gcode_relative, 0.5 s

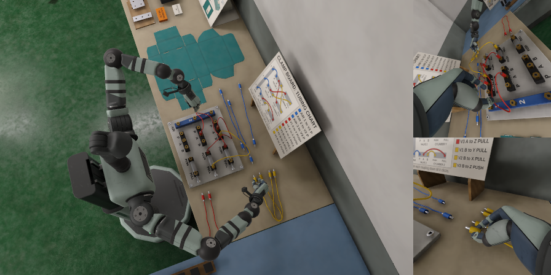R 607 -196 832, -3 71 -71, 100 4 0, 3, tips 13 28 105, 13 49 106, 5 37 57, -8 34 51. L 422 227 987, -1 0 -100, -45 89 0, 13, tips 12 -22 104, 13 -57 106, 6 -37 62, -8 -34 55. Base. Camera 317 -449 2408, 8 33 -94, 94 -33 -4

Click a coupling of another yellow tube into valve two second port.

T1 G91 G1 X2.5 Y-22.7 Z86.7 A-2.7 B-1.6 C1.6 S0.0
T1 M100 (thumb) -0.8 -5.8 2.5
T1 M100 (index) -1.2 7.0 3.4
T1 M100 (middle) 0.0 0.1 -1.0
T1 M100 (ring) 0.0 1.0 -2.3
T2 G91 G1 X0.0 Y0.0 Z0.0 A0.0 B0.0 C0.0 S12.6
